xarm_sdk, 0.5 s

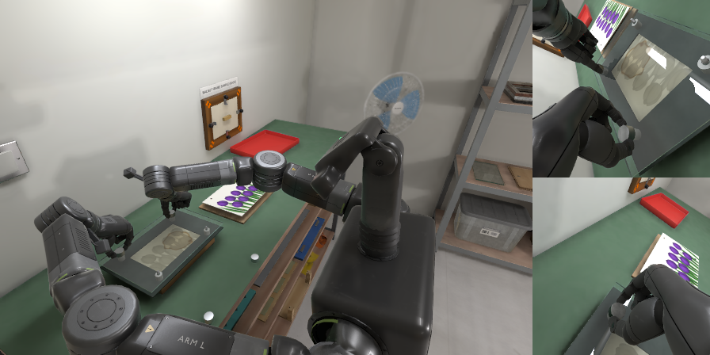R 677 -95 77, 23 4 -97, 19 -98 0, 9, tips 15 30 124, 15 64 125, 6 44 71, -10 40 63, -21 39 56. L 675 105 76, 24 -1 -97, 6 100 0, 9, tips 15 -29 124, 16 -63 125, 6 -43 71, -10 -40 63, -21 -39 57. Base. Camera 45 435 652, 41 -77 -50, -88 -47 1
right.set_servo_cartesian([677.5, -94.6, 76.6, 179.8, -13.7, 11.3])
right.set_gripper_position(80)
right.move_thumb(15.4, 29.9, 123.8)
right.move_index(15.1, 63.9, 124.8)
right.move_middle(6.4, 44.0, 70.8)
right.move_ring(-9.9, 40.0, 62.6)
right.move_little(-20.9, 39.3, 56.3)
left.set_servo_cartesian([674.6, 105.3, 76.5, 179.7, 14.0, 176.3])
left.set_gripper_position(79)
left.move_thumb(15.1, -29.4, 123.9)
left.move_index(15.9, -63.5, 125.2)
left.move_middle(6.1, -43.3, 71.3)
left.move_ring(-9.8, -40.4, 63.1)
left.move_little(-20.9, -39.4, 57.2)
base.move(0.0, 0.0, 0.0)

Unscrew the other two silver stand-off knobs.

right.set_servo_cartesian([677.1, -95.2, 76.4, 179.9, -12.2, 28.3])
right.set_gripper_position(0)
right.move_thumb(16.4, 45.0, 119.0)
right.move_index(17.3, 47.4, 119.2)
right.move_middle(6.5, 44.1, 64.8)
right.move_ring(-9.8, 40.8, 56.9)
right.move_little(-21.2, 40.5, 52.2)
left.set_servo_cartesian([674.4, 105.2, 76.1, 180.2, 13.8, 193.7])
left.set_gripper_position(0)
left.move_thumb(16.7, -36.2, 122.8)
left.move_index(16.8, -55.1, 123.4)
left.move_middle(6.2, -43.4, 66.2)
left.move_ring(-9.7, -40.3, 58.4)
left.move_little(-20.9, -40.4, 53.9)
base.move(-0.1, 0.0, 0.0)
